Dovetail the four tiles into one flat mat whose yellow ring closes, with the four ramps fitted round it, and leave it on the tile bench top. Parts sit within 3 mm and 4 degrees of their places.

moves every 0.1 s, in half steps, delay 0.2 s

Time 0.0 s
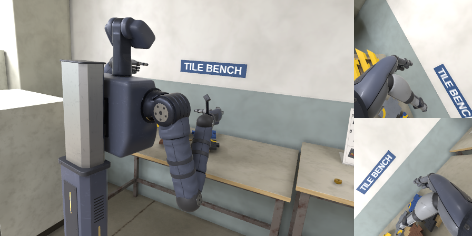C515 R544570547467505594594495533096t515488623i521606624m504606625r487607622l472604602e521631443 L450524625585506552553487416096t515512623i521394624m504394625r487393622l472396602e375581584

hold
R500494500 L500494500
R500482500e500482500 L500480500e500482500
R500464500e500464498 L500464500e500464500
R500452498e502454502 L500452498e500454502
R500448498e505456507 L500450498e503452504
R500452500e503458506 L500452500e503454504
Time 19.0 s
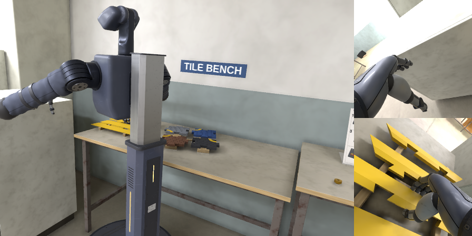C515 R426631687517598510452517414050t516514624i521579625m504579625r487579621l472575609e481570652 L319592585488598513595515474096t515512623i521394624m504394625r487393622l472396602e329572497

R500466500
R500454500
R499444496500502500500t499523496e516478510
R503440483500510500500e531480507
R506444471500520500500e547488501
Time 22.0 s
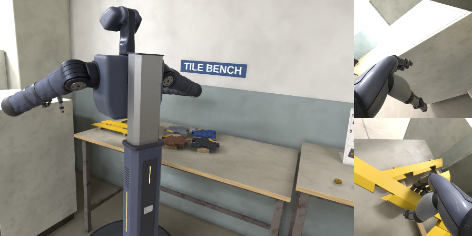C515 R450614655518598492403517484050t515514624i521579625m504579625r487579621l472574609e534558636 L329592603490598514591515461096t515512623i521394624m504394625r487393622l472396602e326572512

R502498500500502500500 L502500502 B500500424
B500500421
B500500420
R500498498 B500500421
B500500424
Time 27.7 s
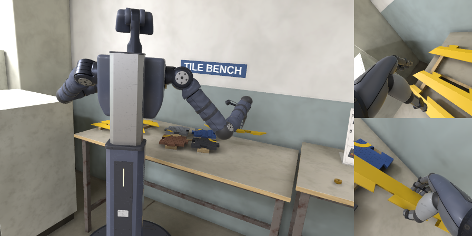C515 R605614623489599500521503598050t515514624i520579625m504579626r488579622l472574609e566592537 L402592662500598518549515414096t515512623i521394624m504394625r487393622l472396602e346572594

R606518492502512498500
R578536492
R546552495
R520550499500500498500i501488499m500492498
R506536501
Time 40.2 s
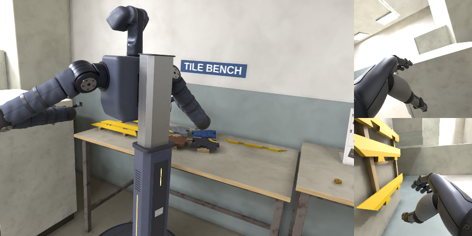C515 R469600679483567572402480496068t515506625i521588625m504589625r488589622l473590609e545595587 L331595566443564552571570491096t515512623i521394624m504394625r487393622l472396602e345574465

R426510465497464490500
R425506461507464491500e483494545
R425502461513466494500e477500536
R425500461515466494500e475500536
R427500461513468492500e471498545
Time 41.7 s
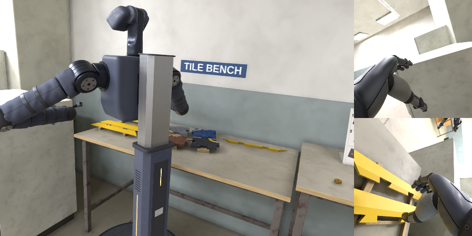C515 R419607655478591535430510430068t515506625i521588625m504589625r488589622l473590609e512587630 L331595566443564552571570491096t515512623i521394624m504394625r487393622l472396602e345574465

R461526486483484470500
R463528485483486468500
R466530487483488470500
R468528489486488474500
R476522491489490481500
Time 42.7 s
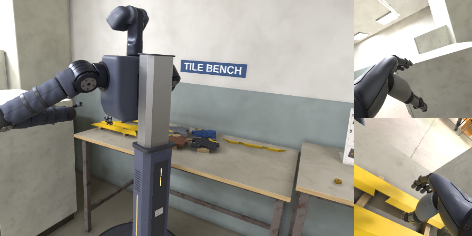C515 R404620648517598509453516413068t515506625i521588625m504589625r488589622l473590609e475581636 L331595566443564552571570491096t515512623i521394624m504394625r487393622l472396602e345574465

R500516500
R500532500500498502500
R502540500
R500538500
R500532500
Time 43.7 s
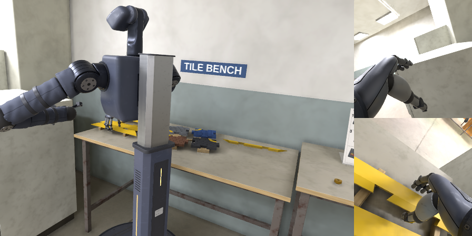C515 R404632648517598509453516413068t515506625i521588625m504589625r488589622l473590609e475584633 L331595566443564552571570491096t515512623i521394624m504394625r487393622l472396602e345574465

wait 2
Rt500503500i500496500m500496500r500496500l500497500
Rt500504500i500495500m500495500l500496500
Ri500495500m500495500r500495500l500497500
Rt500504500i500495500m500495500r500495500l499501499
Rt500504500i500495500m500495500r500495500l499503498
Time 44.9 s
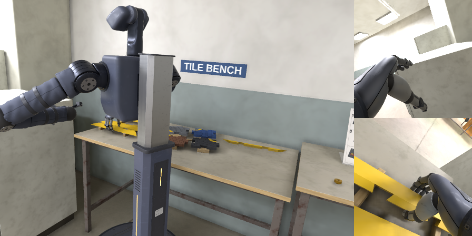C515 R404632648516598509453516413053t515511625i521579626m504579626r488579622l473584611e475584633 L331595566443564552571570491096t515512623i521394624m504394625r487393622l472396602e345574465

Rt501523496i500490498m500495498r500497499
Rt501523496i500487498m500492498l500499500
Rr500497500
hold
Rm500493499l500499500
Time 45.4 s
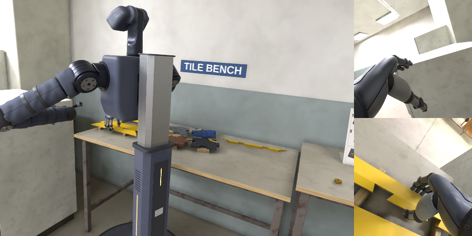C515 R404632648516598509453516413050t515513624i521578625m504579625r488579622l473589609e475584633 L331595566443564552571570491096t515512623i521394624m504394625r487393622l472396602e345574465

hold
R500498498
R500496498l500498500
R500494500
R502490500
R500484500
R500480500l500499500
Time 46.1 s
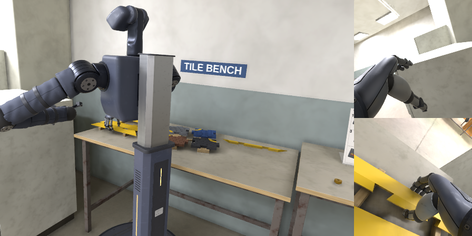C515 R404632648517598509453516413050t515513624i521578625m504579625r488579622l473586609e475584633 L331595566443564552571570491096t515512623i521394624m504394625r487393622l472396602e345574465

R500472500
R500464500
R500450500
R504440499500504500500
R512442500500514500500
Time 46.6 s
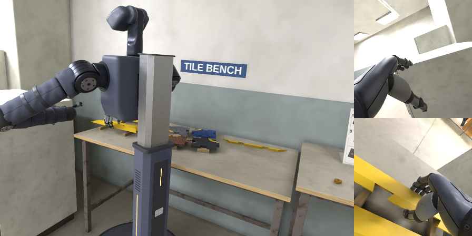C515 R404626648516598509453516413050t515513624i521578625m504579625r488579622l473585609e475583634 L331595566443564552571570491096t515512623i521394624m504394625r487393622l472396602e345574465

R523452503500524500500e537492515
R531472501500532500500e553494516
R533486501500536498500e558502509
R535494501500538498500
R533494501500538500500
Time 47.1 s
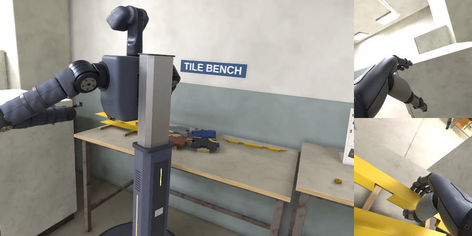C515 R409613648517598507440516422050t516513624i521578625m504579625r488579622l473585609e482580638 L331595566443564552571570491096t515512623i521394624m504394625r487393622l472396602e345574465

R533496501500538500500
R533496501500538500500
R535496501500538500500
R535496503500536500500
R535496503500536500500
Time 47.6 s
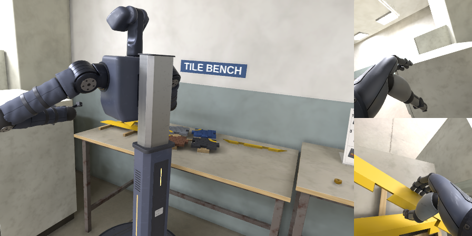C515 R417612648519598500416517448050t516513624i521578625m504579625r488579622l473585609e497583637 L331595566443564552571570491096t515512623i521394624m504394625r487393622l472396602e345574465

R535498501500538500500t500522496r500496499l500499500
R535500501500538500500
R533498501500536500500
R533498501500536500500
R535500501500538500500
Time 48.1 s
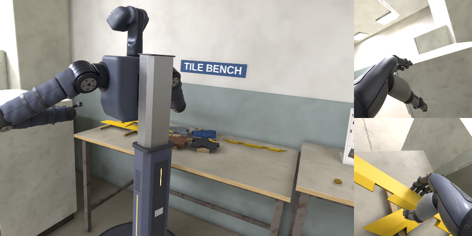C515 R427612648518598494403516480050t515513624i521578625m504579625r488578622l473584609e512584634 L331595566443564552571570491096t515512623i521394624m504394625r487393622l472396602e345574465

R535502501500538500500
R535502501500536498500
R535502501500536498500
R535502501500538500500
R535502501500538500500
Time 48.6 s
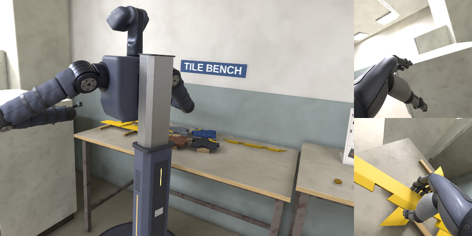C515 R436612648515598488402517514050t515513624i521578625m504579625r487578621l473584609e525582629 L331595566443564552571570491096t515512623i521394624m504394625r487393622l472396602e345574465

R533504501500536500500
R529504502500532500500
R525502502500526498500e523502480
R518500501502520498500
R512500500500514500500t499522496i499487498r501497500l500499500
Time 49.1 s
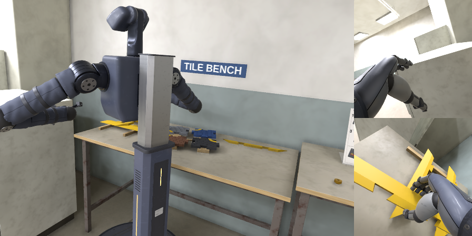C515 R444614648510598483412516545050t515513624i521578625m504579625r487578621l473584609e536581623 L331595566443564552571570491096t515512623i521394624m504394625r487393622l472396602e345574465

R506500499500506500500
hold
hold
hold
B500500498
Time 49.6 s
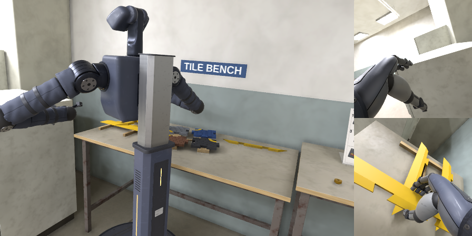C515 R447614649508598483418516555050t515513624i521578625m504579625r488579622l473583609e538581621 L331595566443564552571570491096t515512623i521394624m504394625r487393622l472396602e345574465

B500500493
B500500485
R502498500 B500500476
B500500468
L502498502 B500500460
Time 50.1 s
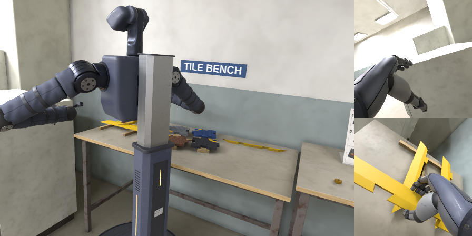C515 R450614649508598482419517556050t515513624i521578625m504579625r488579622l473583609e540581619 L332595569444564553571570489096t515512623i521394624m504394625r487393622l472396602e344574467

R502498500 B500500453
L500500502 B500500447
R502498500 B500500441
R502498500500502500500 B500500435
B500500430
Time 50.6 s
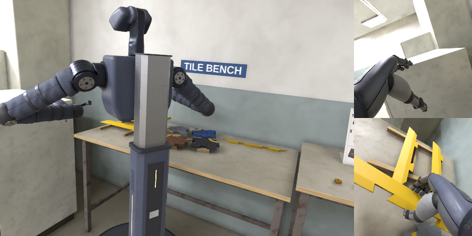C515 R470614649505598481429517568050t515513624i521578625m504579625r488579622l473583609e555581606 L341595589453564561568570478096t515512623i521394624m504394625r487393622l472396602e337574487

B500500426
B500500422
L502500500 B500500419
B500500418
B500500417
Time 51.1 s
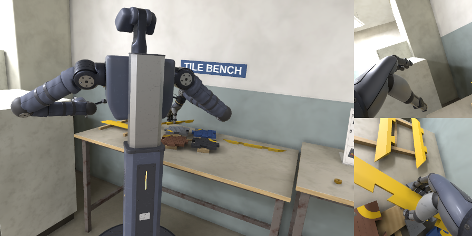C515 R504614643500598481450517585050t515514624i521578625m504579625r488579622l473583609e574581579 L364595619471564571560570461096t515512623i521394624m504394625r487393622l472396602e333574521

B500500416
B500500415
B500500417
B500500419
B500500422
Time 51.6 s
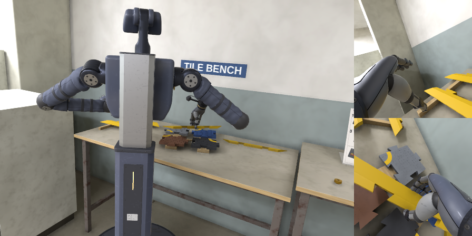C515 R540614625494598482478517596050t515514624i521578625m504579625r488579622l473583609e587581542 L399595644494564576545570445096t515512623i521394624m504394625r487393622l472396602e340574561

B500500425
B500500430
Rt501522496m501492498r500496499l500499500 B500500435
B500500441
L498498500 B500500447
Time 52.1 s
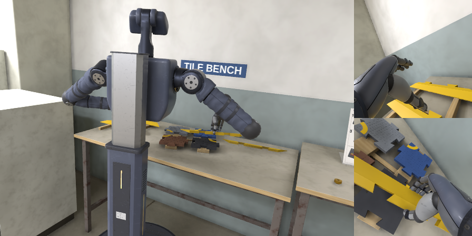C515 R567614599489598484506517598050t515513624i521578625m504579625r488579622l473583609e589581506 L437595658516564575528570434096t515512623i521394624m504394625r487393622l472396602e357574595

B500500454
B500500461
L498500498 B500500468
R498498502 B500500476
L496500501 B500500484
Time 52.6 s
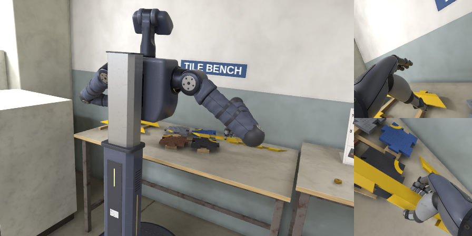C515 R580614578486598487525517595050t515513624i521578625m504579625r488579621l473582609e584581483 L464595660530564571515570430096t515512623i521394624m504394625r487393622l472396602e373574613

R498498502500498500500 B500500493
hold
hold
hold
hold
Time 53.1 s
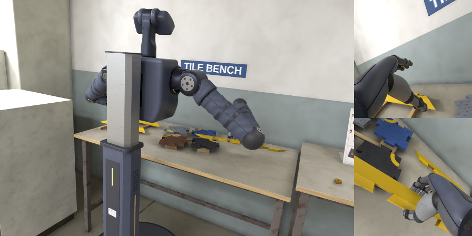C515 R583614572485598487529517594050t515513624i521578625m504579625r488579621l473582609e582581477 L471595660533564569511570429096t515512623i521394624m504394625r487393622l472396602e377574618

R506510499500506500500
R514522496502512500500
R525516494502520500500
R536502495502528498500
R543494493504534497500
R547492493504536497500
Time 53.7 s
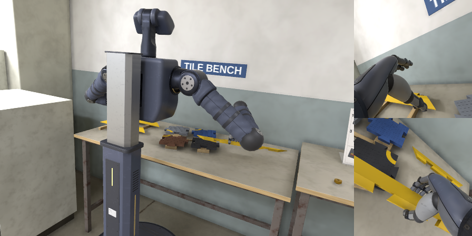C515 R586617571485598489537516592050t515513624i521578625m504579625r488579621l473582609e580582476 L471595660533564569511570429096t515512623i521394624m504394625r487393622l472396602e377574618

R547490493504538497500
R547492491504538497500
R549492492503538495500
R549492492501538496500
R549492492501538496500 L500500500
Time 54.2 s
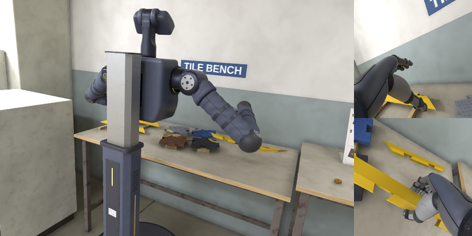C515 R598616570484599498565512575050t515513624i521578625m504579625r488579621l473582609e578583474 L471595660533564569511570429096t515512623i521394624m504394625r487393622l472396602e377574618

R547494493501538496500
R548494495501538496500
R548496495501538496500
R547496493501538496500
R547496493501538496500
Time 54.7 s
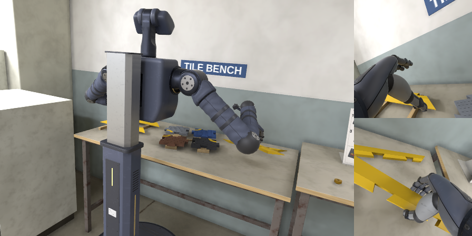C515 R611614568488599505588508547050t515513624i521578625m504579625r488579621l473582609e578586478 L471595660533564569511570429096t515512623i521394624m504394625r487393622l472396602e377574618

R546498495501538496500
R546500495499538496500
R548498495499538494500
R548500495499538494500
R550502494499538494500
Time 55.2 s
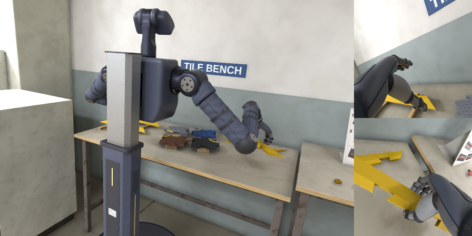C515 R625614566494599509599505513050t515513624i521578625m504579625r488579621l473582609e578589485 L471595660533564569511570429096t515512623i521394624m504394625r487393622l472396602e377574618

R554502494499538496500
R566504492499538496500
R579508490499536494500
R591514488499528496500
R595524487500520498500
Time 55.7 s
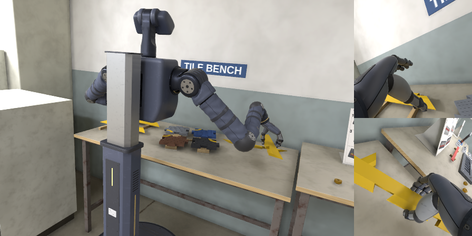C515 R640615564501600509598501478050t515513624i521578625m504579625r488579621l473582609e580590496 L471595660533564569511570429096t515512623i521394624m504394625r487393622l472396602e377574618

R569544491500510498500
R534560495500504498500
R508556499
R500538500e495506497
R498518500
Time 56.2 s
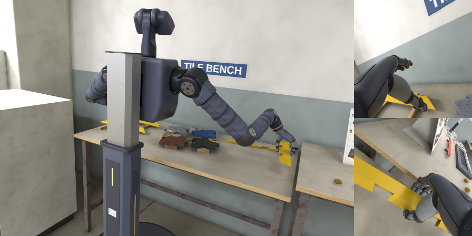C515 R659625562504600508593499462050t515513624i521578625m504579625r488579621l473582609e583588505 L471595660533564569511570429096t515512623i521394624m504394625r487393622l472396602e377574618

R500506500
hold
R500496498
R500496498
hold
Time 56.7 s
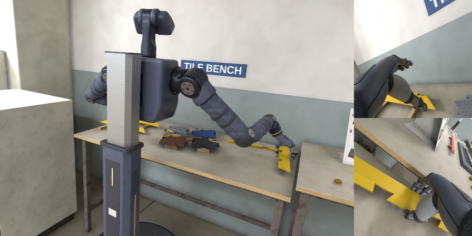C515 R659631562505600508593499462050t515513624i521578625m504579625r488579621l473582609e582589505 L471595660533564569511570429096t515512623i521394624m504394625r487393622l472396602e377574618

hold
R500506500
R500516500502498500500
R500518500
R500514500
